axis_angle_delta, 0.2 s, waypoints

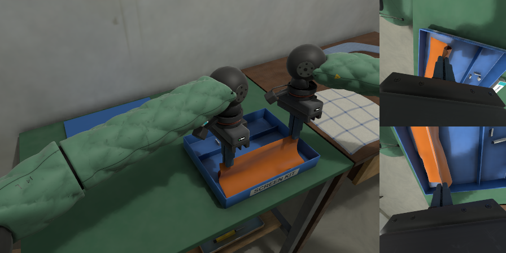R 668 -463 83, -16 2 -99, 98 -8 -16, 2. L 686 -244 84, -15 1 -99, 98 -8 -15, 2. Camera 347 63 608, 64 -37 -67, -51 -86 -2

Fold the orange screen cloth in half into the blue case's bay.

right position: 2.6 -0.1 -2.4; rotation: 0.03 1.00 0.01 4.8; gripper: 0.0
left position: 2.6 0.1 -2.5; rotation: 0.12 0.99 0.03 4.8; gripper: 0.4
